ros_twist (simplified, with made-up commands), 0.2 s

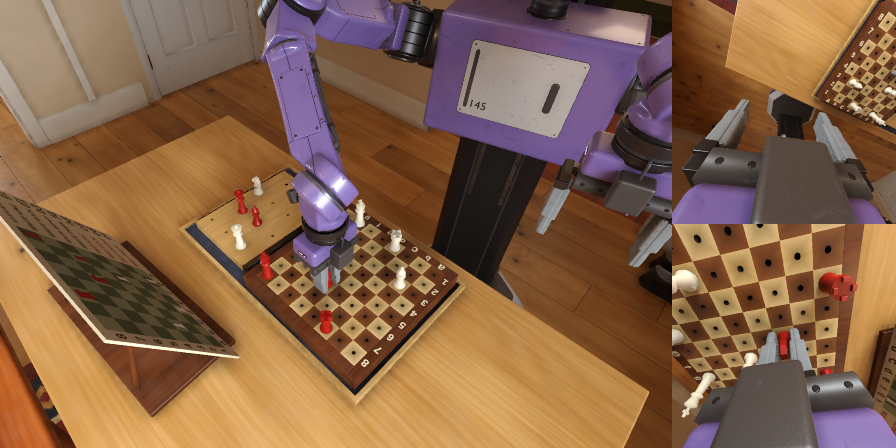R 552 -163 58, 0 0 -100, 97 -26 0, 19. L 469 162 270, 0 0 -100, 0 -100 0, 94. Camera 911 60 640, -60 -34 -72, -50 87 0

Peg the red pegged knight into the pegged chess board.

right_twist: {linear: {x: -0.001, y: -0.002, z: -0.007}, angular: {x: 0.00, y: 0.00, z: 0.00}}
right_gripper: {position: 0.000}
left_twist: {linear: {x: 0.000, y: 0.000, z: 0.000}, angular: {x: 0.00, y: 0.00, z: 0.00}}
left_gripper: {position: 0.094}
